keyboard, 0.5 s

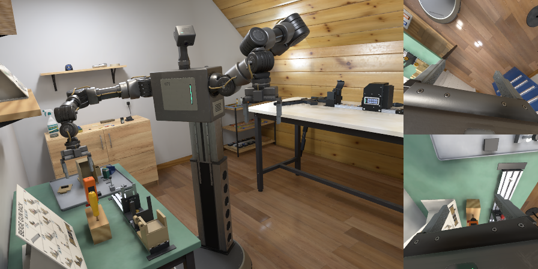R -633 481 1243, 12 97 -19, 73 5 68, 104. L 202 246 1010, 0 100 0, 87 0 -49, 110. Base. Camera 1527, -2 27 96, 100 9 0

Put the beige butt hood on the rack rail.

R> a2 w2 L> a1 s1 B 0 0 -13.2
